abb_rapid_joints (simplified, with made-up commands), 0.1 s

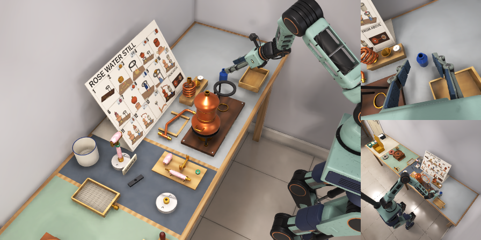R joints 7 51 -37 110 124 44 53, 599 -297 112, 71 -10 -70, -14 -99 0, 64. Torso joints 344. Base. Camera 178 962 1167, 33 -59 -74, -88 -48 -1
MoveAbsJ [6.8,50.8,-36.7,110.3,123.7,44.4,52.5], v10, fine, tool0;
g_MoveTo 64.0;
Set_torso [343.7];
Set_base [0.0,0.0,0.0];

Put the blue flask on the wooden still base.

MoveAbsJ [7.3,53.3,-35.7,108.8,126.3,44.7,51.7], v100, fine, tool0;
